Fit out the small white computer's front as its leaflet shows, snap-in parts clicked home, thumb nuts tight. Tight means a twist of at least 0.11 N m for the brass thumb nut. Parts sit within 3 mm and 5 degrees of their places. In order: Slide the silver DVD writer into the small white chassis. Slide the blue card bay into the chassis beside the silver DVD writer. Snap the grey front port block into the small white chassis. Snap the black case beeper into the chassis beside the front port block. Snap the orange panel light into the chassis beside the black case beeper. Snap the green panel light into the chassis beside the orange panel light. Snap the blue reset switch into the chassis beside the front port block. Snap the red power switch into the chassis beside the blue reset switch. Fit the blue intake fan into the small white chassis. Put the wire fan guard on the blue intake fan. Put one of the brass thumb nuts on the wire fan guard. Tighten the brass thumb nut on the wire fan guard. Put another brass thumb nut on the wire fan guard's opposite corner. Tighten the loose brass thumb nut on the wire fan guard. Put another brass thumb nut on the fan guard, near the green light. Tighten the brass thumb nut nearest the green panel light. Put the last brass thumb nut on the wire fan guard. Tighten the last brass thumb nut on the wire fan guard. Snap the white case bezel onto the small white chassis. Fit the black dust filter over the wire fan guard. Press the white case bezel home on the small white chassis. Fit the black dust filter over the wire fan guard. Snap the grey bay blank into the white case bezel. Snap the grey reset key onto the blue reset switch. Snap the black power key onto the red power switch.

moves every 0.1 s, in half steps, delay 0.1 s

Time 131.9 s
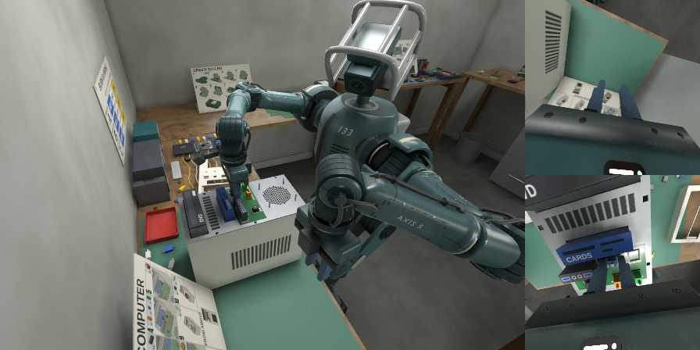C537 R480624386500600500464500593021e486578460 L526610319500600500548500412027e596582312

R501438534
R501466566500502500500
R500490593500504500500
R504504607501504499500
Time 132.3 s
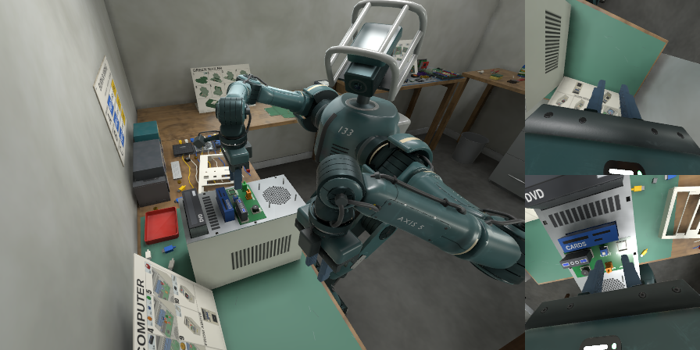C537 R480614393500600500465500594032e485573466 L526610319500600500548500412027e596582312

R504520613501504499500
R502536612501506499500
R502552606501506499500
R503560602501504499500
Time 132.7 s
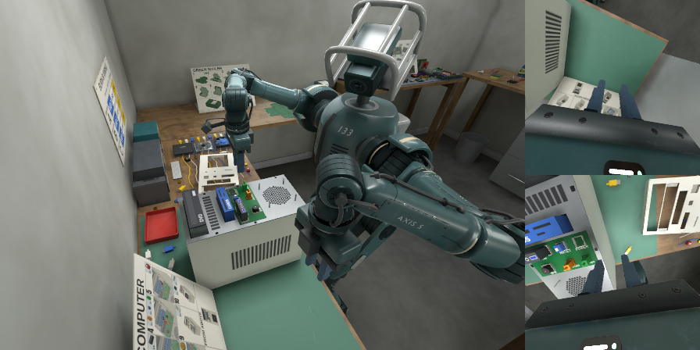C537 R481618415500600500468500595032e479575489 L526610319500600500548500412027e596582312

R505564600501504499500
R503564599500504500500
R503564599500504500500
R503564599501504499500
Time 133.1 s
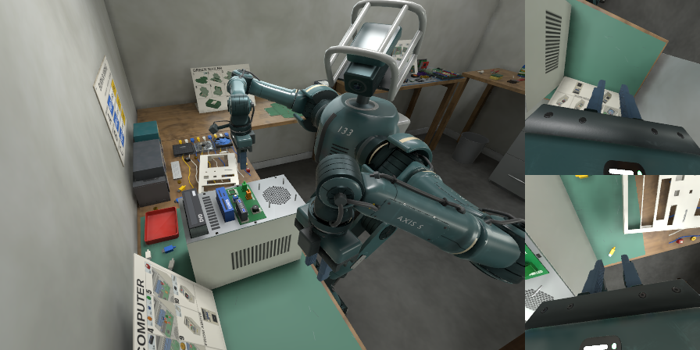C537 R482630436500600500471500596032e478582510 L526610319500600500548500412027e596582312

R502564598501504499500
R502562598501506501500e540530595
R503562599
R505562597500504500500
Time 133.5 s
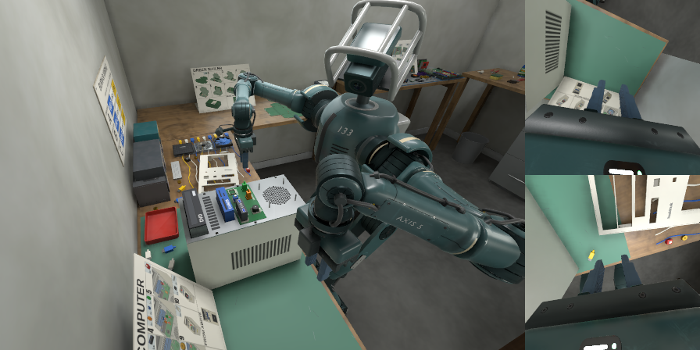C537 R482644456500600500474500597032e484590531 L526610319500600500548500412027e596582312

R503564596501504499500
R502564598501504499500
R502562598500504500500
R503562599500506500500
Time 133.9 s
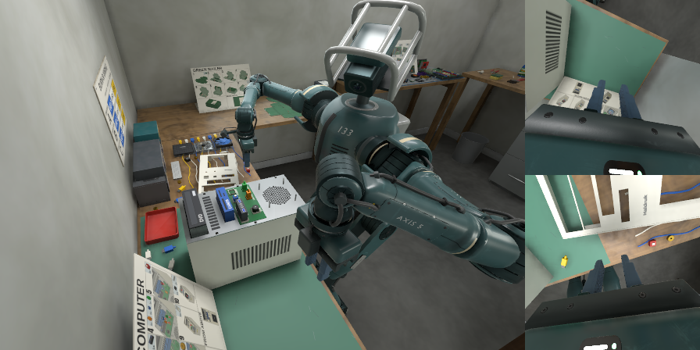C537 R483657477501600500477500597032e497597550 L526610319500600500548500412027e596582312

R502562598
R503560593500504500500
R503548576
R502534557501504501500
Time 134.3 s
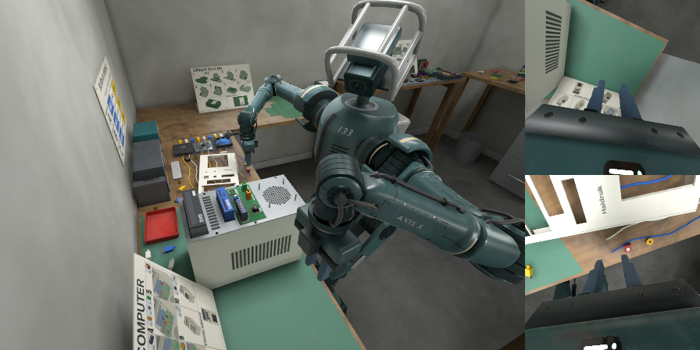C537 R484670497501600500480500598032e515601563 L526610319500600500548500412027e596582312

R500518530501502501500
hold
hold
hold
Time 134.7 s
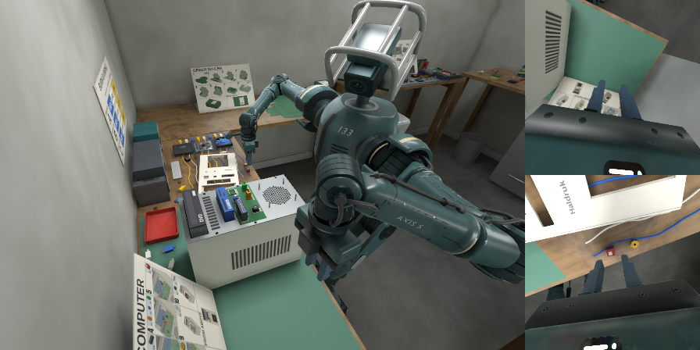C537 R484675505500600500481500598032e522601566 L526610319500600500548500412027e596582312

hold
hold
R499498499
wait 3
R498526496
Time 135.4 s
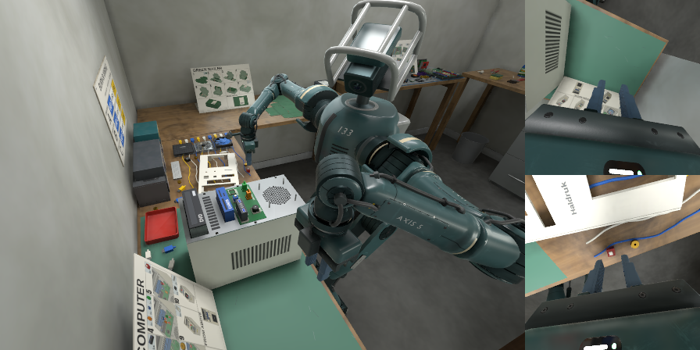C537 R484675504500600500481500598032e522601566 L526610319500600500548500412027e596582312

R498550493
R497558494
R497546497
R500528500
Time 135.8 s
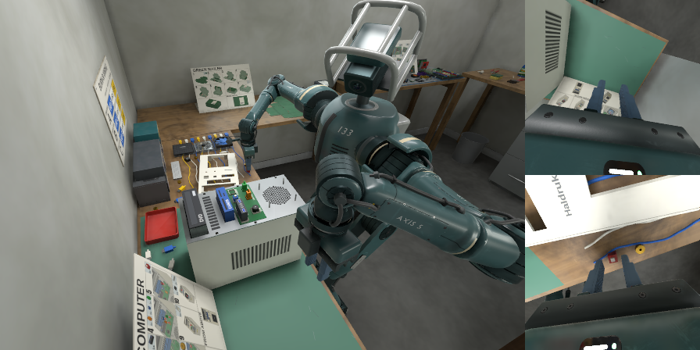C537 R483682503500600501481499598032e518602564 L526610319500600500548500412027e596582312

hold
hold
R500498500500500500476
hold
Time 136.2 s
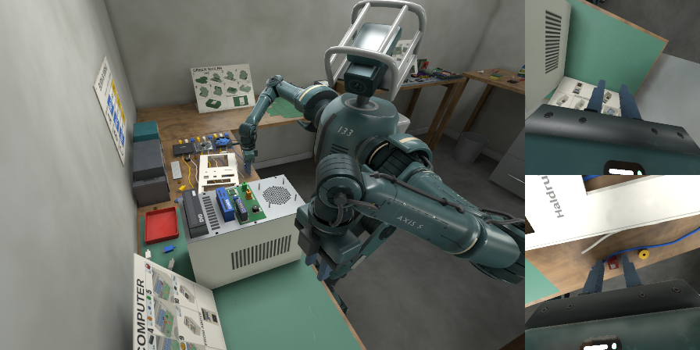C537 R483686504500600501481499598032e517603563 L526610319500600500548500412027e596582312

hold
hold
hold
hold
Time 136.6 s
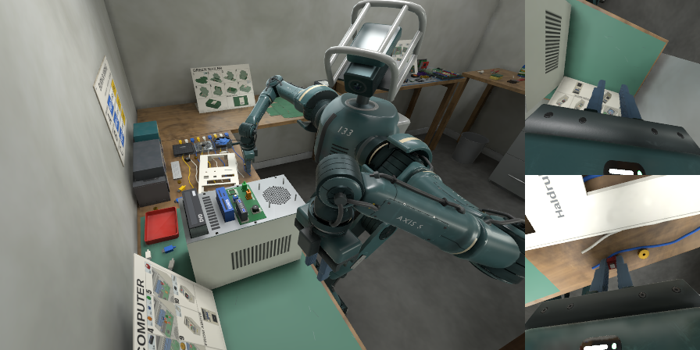C537 R483686503500600501481499598015e517603563 L526610319500600500548500412027e596582312

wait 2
R500476492
R498452479
R496440452500498500500
R496444425e439492465
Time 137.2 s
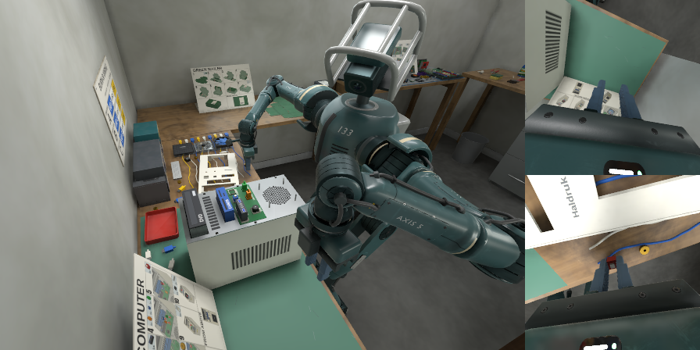C537 R483680501500600501481499598015e517602563 L526610319500600500548500412027e596582312

R497444410501496499500e420488450
R495440405500494500500e419486440
R494438404500494500500e424482435
R494438404499496499500
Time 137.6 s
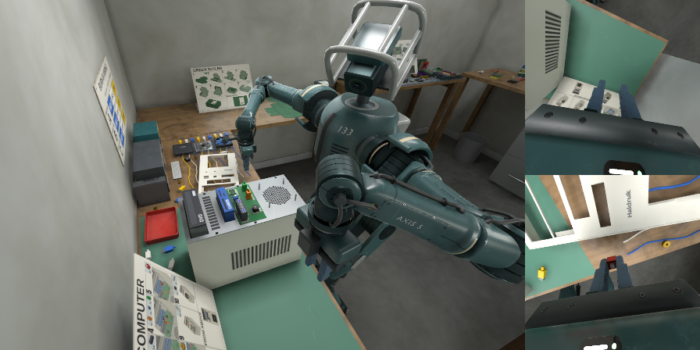C537 R482667482500600501478499598015e503600554 L526610319501600500548500412027e596582312

R494440404499496499500
R494440404500496500500
R494438404500496500500
R495440403500496500500
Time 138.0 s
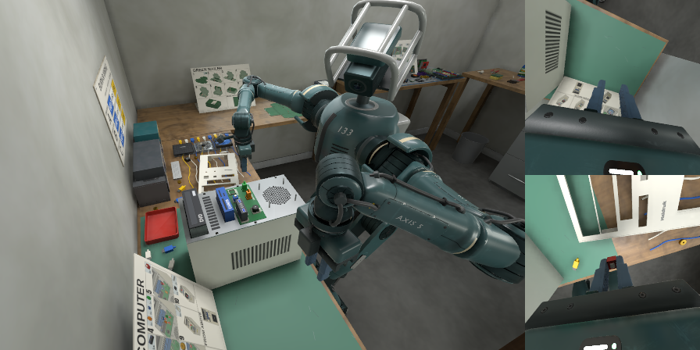C537 R481654462500600501475499597015e488595538 L526610319500600500548500412027e596582312

R494440404500494500500e460460408
R494440404500494500500
R494438404
R495440405499496501500
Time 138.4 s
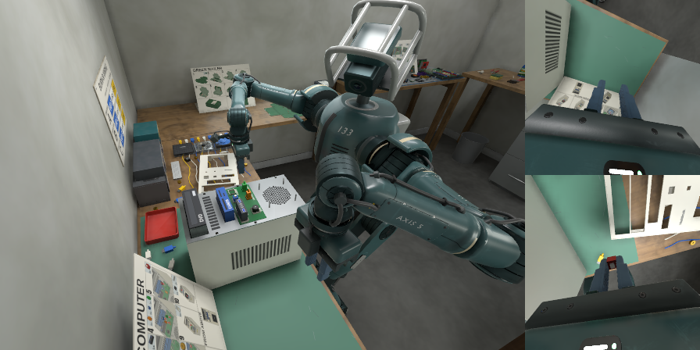C537 R479642442501600501472499596015e479588518 L526610319500600500548500412027e596582312

R494440404499494501500
R494440404
R495438403499496499500
R495438405499496499500
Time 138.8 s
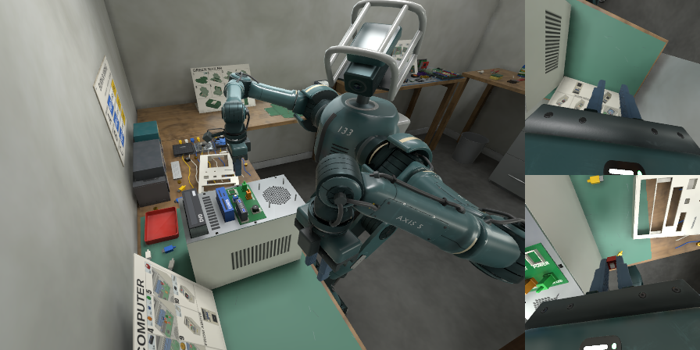C537 R478629422501600501469499595015e477581498 L526610319500600500548500412027e596582312

R494440404499494501500
R494444407499494501500
R496462417
R496486434499498501500
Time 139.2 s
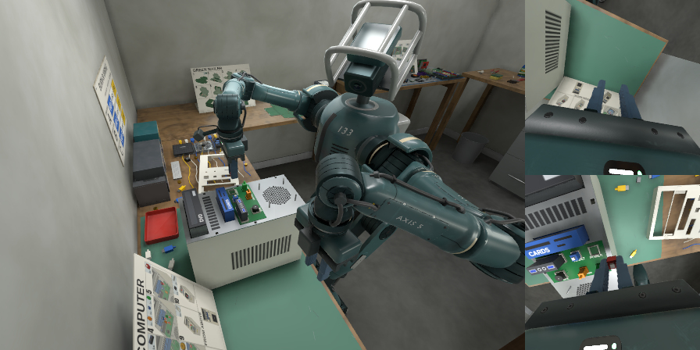C537 R477617402501600501465500594015e480575478 L526610319500600500548500412027e596582312

R497518459499498501500
R497536483
R497530497
hold
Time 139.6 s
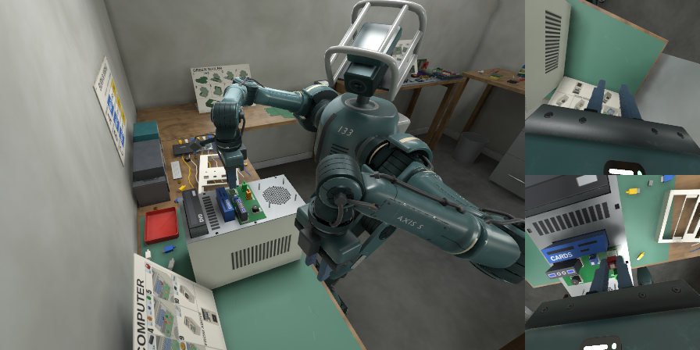C537 R477620395501600500464500593015e483576468 L526610319500600500548500412027e596582312

R500502500
hold
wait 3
R500500503
hold
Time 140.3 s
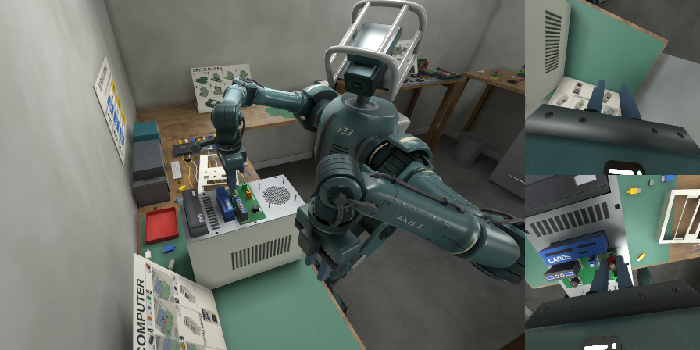C537 R477621395501600500464500593015e482577468 L526610319500600500548500412027e596582312

hold
hold
R500512497
R500522497
R500528500
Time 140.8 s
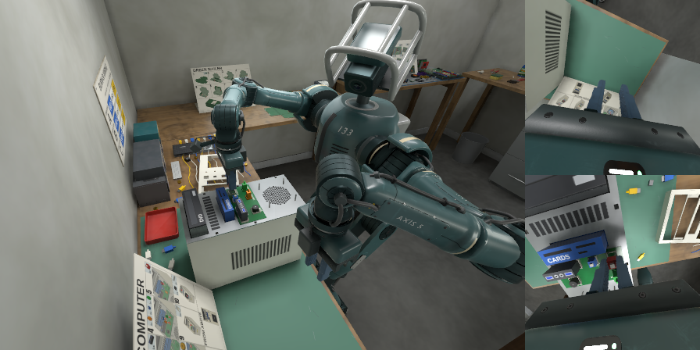C537 R476621395501600500464500593015e482577469 L526610319500600500548500412027e596582312

R500526500
R500526500
R500532500
R500532500
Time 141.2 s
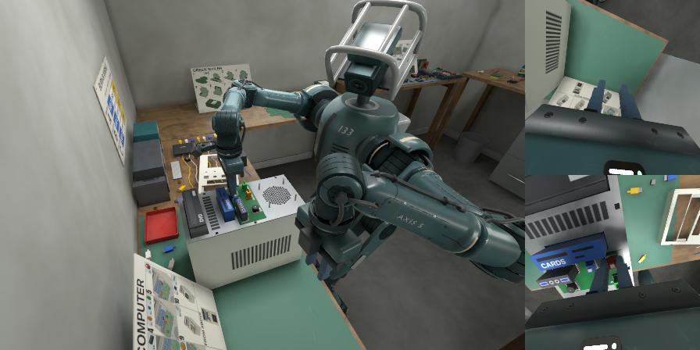C537 R476625395500600499464500593015e481579469 L526610319500600500548500412027e596582312

R500530500
R500518500
R500504500
R500498500
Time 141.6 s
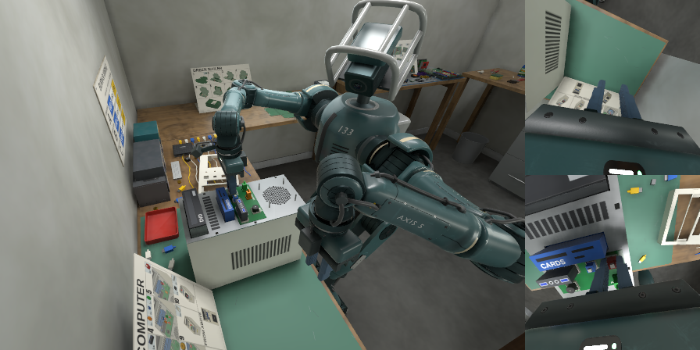C537 R476625395500600500464500593015e481579469 L526610319500600500548500412027e596582312

R500494500
R500492500
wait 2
R500500500
hold
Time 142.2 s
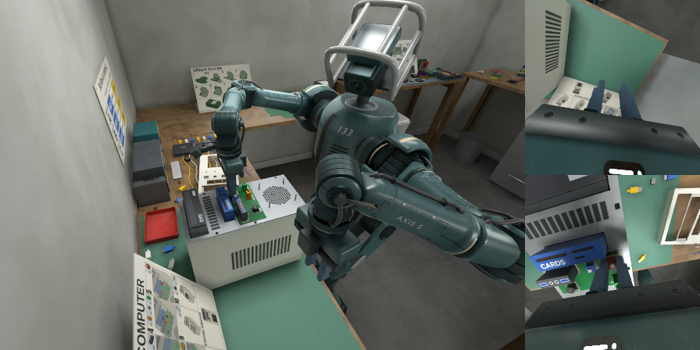C537 R476625395501600500464500593015e482579469 L526610319500600500548500412027e596582312

hold
hold
R500500500500500500510
R500500500500500500509
hold
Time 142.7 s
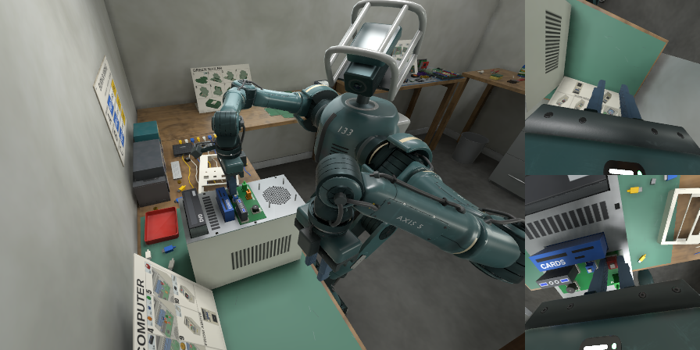C537 R476625395501600500464500593023e482579469 L526610319500600500548500412027e596582312

hold
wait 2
R500470500
R499442504500500500540
R497438524500500500540
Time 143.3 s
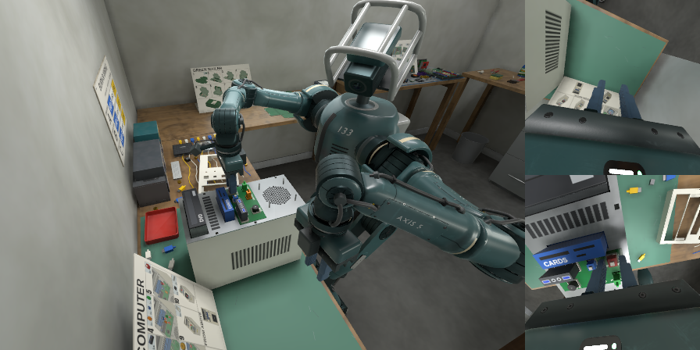C537 R476621395501600500464500593024e482578469 L526610319500600500548500412027e596582312

R492458550501500501540
R484480578500500500540
R481498600500502500540
R480512610501502499540
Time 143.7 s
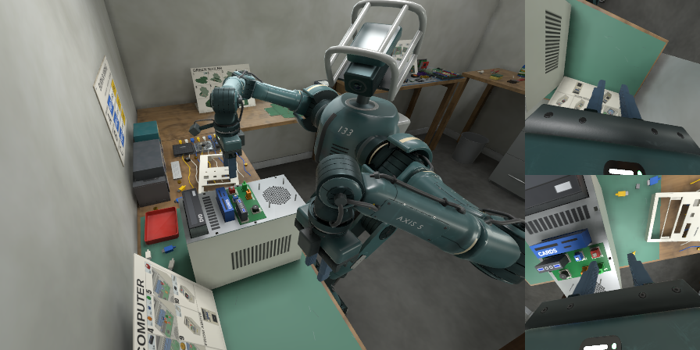C537 R474614407500600500464500593057e481574477 L526610319500600500548500412027e596582312

R480522610501502499540
R480530607501500499538
R481538605
R481540605500502500500
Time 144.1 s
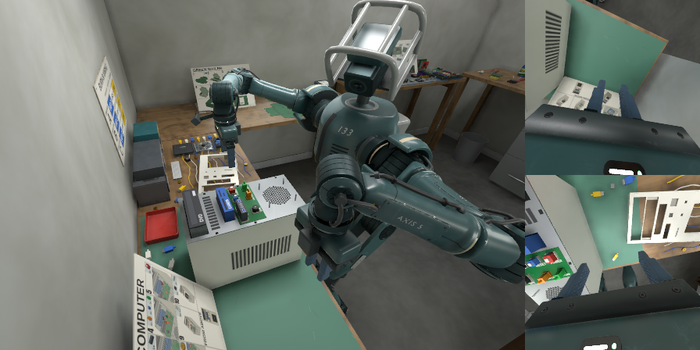C537 R470618429501600500465500594093e478578499 L526610319500600500548500412027e596582312

R482540604
R481540603
R481540603
R481540603
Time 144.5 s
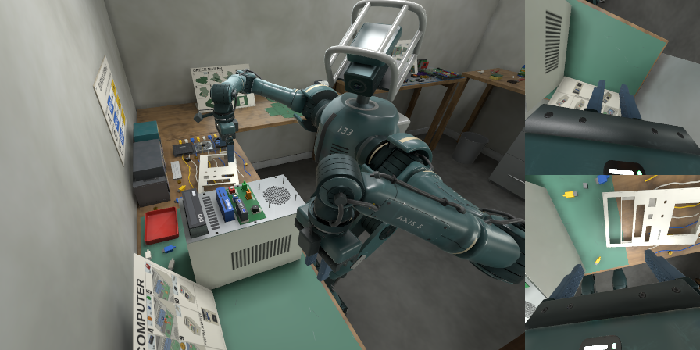C537 R467627451500600499466501594108e481584521 L526610319500600500548500412027e596582312

R482538604503502500500
R481540603e547522579
R481540603e552520576
R479538604500502500500
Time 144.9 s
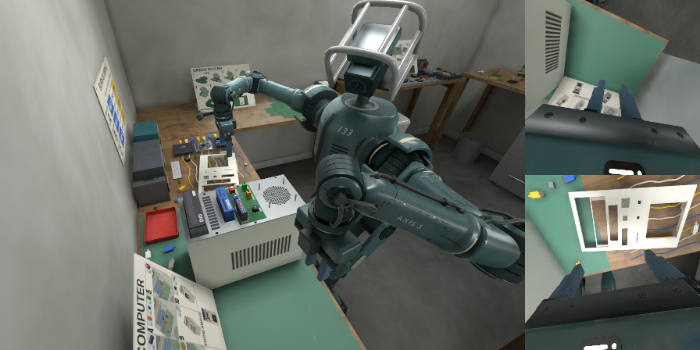C537 R463636473500600500467500594108e489590539 L526610319500600500548500412027e596582312

R481538605
R479540604
R481540603
R481540603500502500500
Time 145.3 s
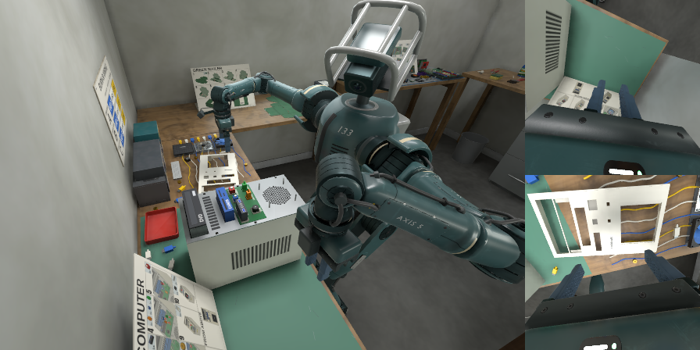C537 R459644494501600500468500595108e501595553 L526610319500600500548500412027e596582312

R482540604
R481540603
R481538603
R481538603500502500500
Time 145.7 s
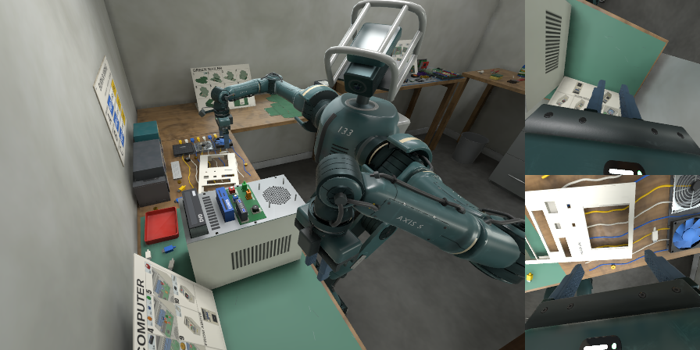C537 R455652516501600500468501595108e512599561 L526610319500600500548500412027e596582312

R482540604
R481540603
R481540603501502501500
R481538603
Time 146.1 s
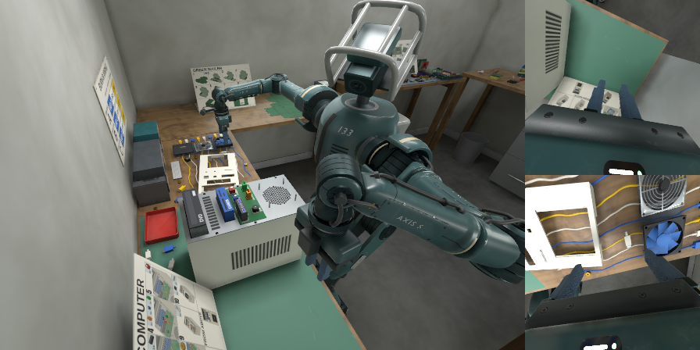C537 R452660537501600499469501595108e520600565 L526610319500600500548500412027e596582312

R481538603
R481538603
R481538597
R484530578501502501500
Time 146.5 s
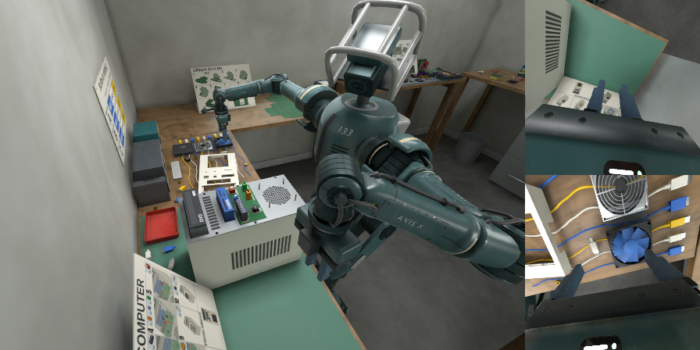C537 R448668559501600500470501595108e521600565 L526610319500600500548500412027e596582312

R489522556
R495510528
hold
R499500501
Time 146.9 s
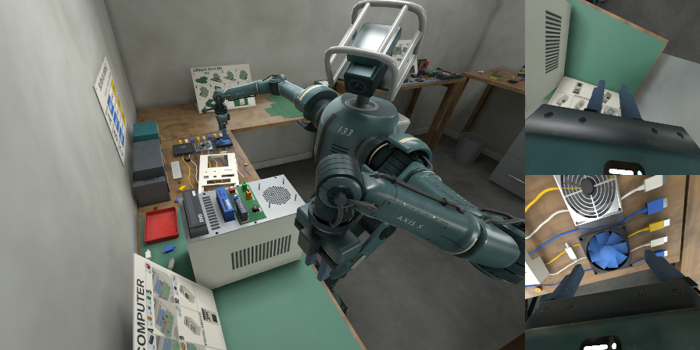C537 R446672569500600500471500596108e519601564 L526610319500600500548500412027e596582312

hold
hold
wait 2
R501526490497496500500
R499550483497494500500
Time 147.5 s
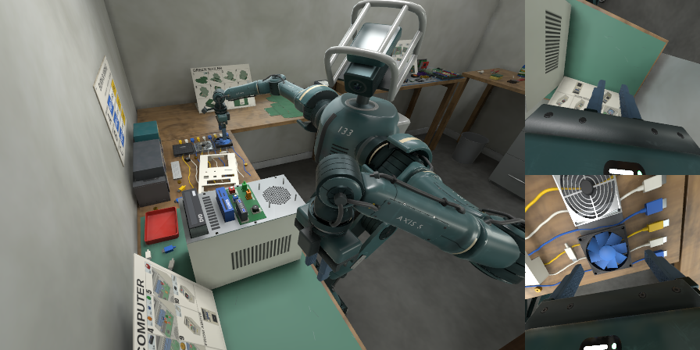C537 R446672569500600500471500596108e519601564 L526610319500600500548500412027e596582312

R500558486500496500500
R498546493
R501526499
R500510500
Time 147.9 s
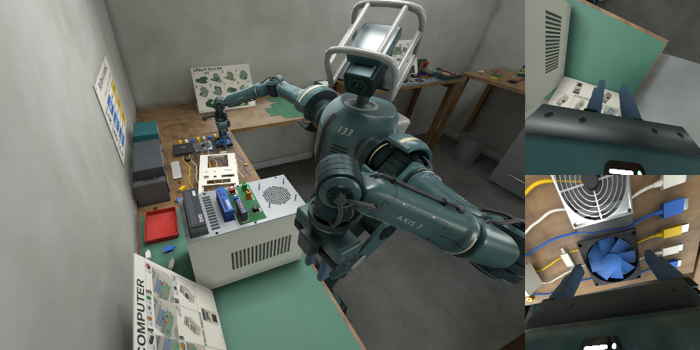C537 R446682567500600500468500595108e516602563 L526610319500600500548500412027e596582312

hold
R499500499500500500473
hold
hold
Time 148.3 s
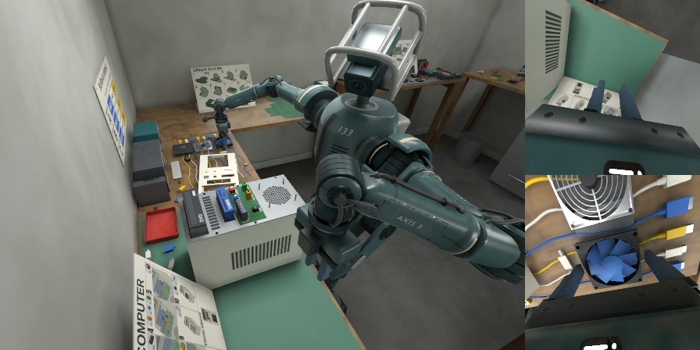C537 R446683567500600500468500595106e516603563 L526610319500600500548500412027e596582312

hold
hold
hold
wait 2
R501464499
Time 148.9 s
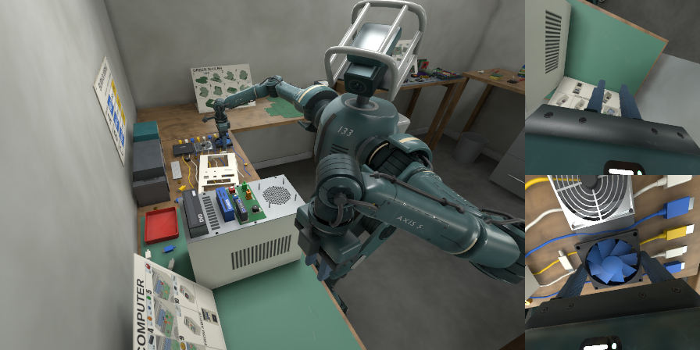C537 R446683566500600500468500595091e516603563 L526610319500600500548500412027e596582312

R504430493
R514420467
R525432435500498500500
R532446413
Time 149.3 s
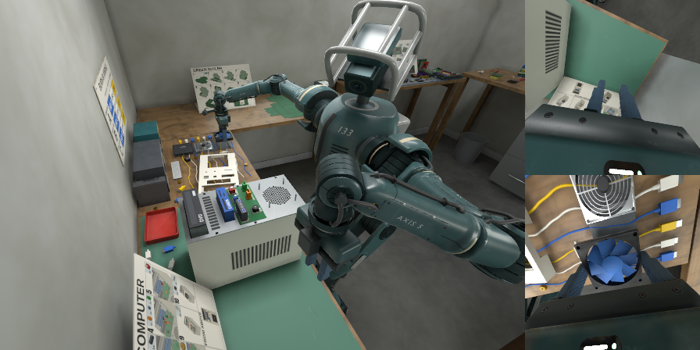C537 R448671562500600500468500595091e520601565 L526610319500600500548500412027e596582312

R538456404
R539462400
R539464397
R539464397
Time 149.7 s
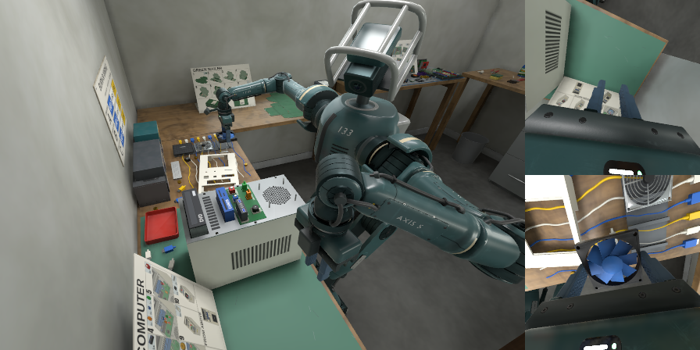C537 R455662542500600500467499595091e525599567 L526610319500600500548500412027e596582312

R539464397
R538464398499498499500
R539464397
R539464397
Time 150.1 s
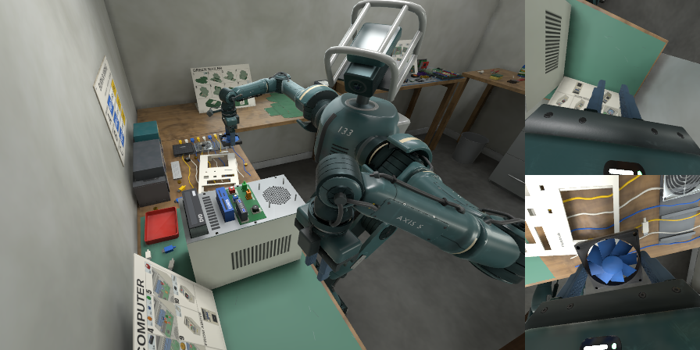C537 R463654521500600500467500594091e523599566 L526610319500600500548500412027e596582312

R539464400
R539464400
R538464398500498497500e438492464 Le500500500
R538464398e432486456
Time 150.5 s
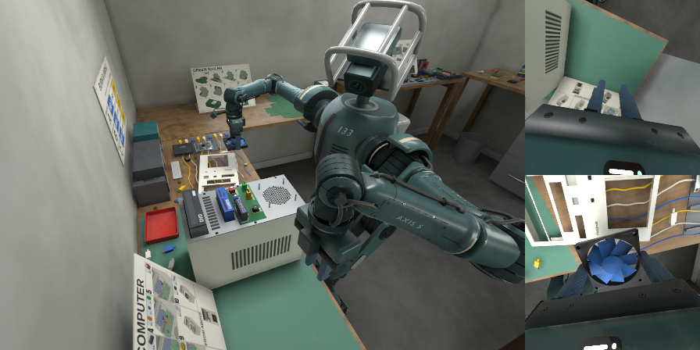C537 R471647500500600500467500594091e514600562 L526610319500600500548500412027e596582312

R538462398
R540464398
R539464400
R539464400
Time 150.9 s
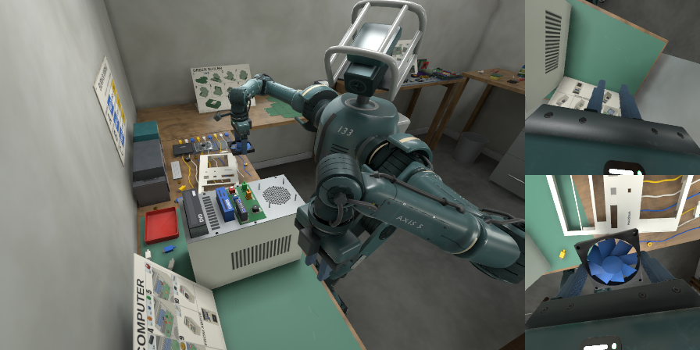C537 R479639479501600501466500594091e499597551 L526610319500600500548500412027e596582312

R538464398e435470414
R538462398
R538462398500498500500
R539464400
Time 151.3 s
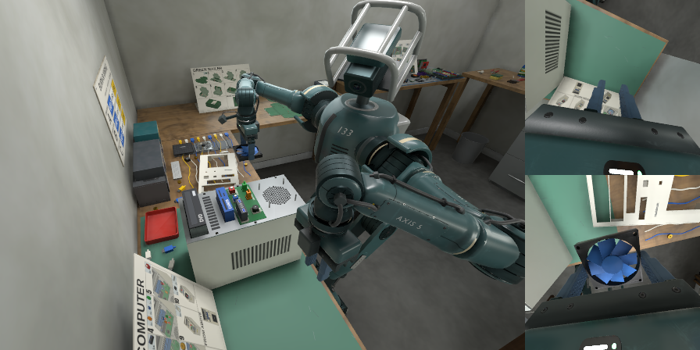C537 R486631457501600501466500594091e485591533 L526610319500600500548500412027e596583312

R539464400
R539464400
R538464398
R539464400
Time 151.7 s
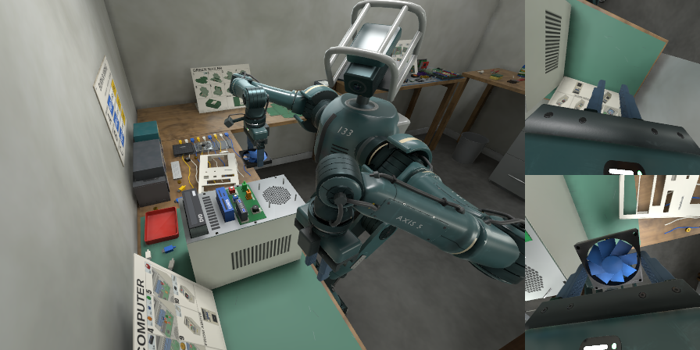C537 R494624436501600501465499594091e477585510 L526610319500600500548500412027e596582312

R539464400
R538464401
R538462398499498501500
R538462398
